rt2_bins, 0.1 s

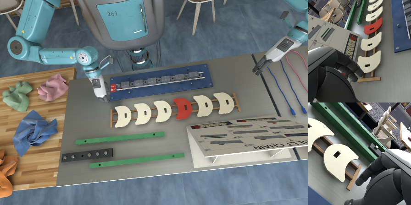R 424 -143 78, -1 0 -100, 100 0 -1, 19, tips 15 23 125, 15 71 126, 7 43 74. L 416 572 154, 0 0 -100, -58 81 0, 56, tips 15 -11 124, 21 -82 126, 4 -83 125. Base. Camera 755 119 736, -38 -5 -93, 11 99 -10

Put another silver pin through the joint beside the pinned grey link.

0 148 120 128 128 128 128 205 128 128 128 128 128 128 128 128 128 128 128 128 128 128 128 105 128 128 128 128 128 128 128 128 128 128 128 128
